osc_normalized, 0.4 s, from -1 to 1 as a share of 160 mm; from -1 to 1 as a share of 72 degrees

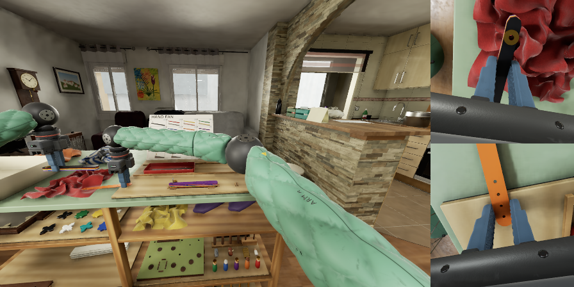R 645 481 24, 0 0 -100, 97 24 0, 21. L 592 719 109, 0 0 -100, 98 21 0, 16. Camera 152 22 372, 95 13 -29, 13 -99 1

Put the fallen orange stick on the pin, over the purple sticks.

[0.016, -0.050, 0.058, 0.000, 0.000, 0.000, 0.71, 0.003, 0.000, -0.002, 0.000, 0.000, 0.000, 0.80]
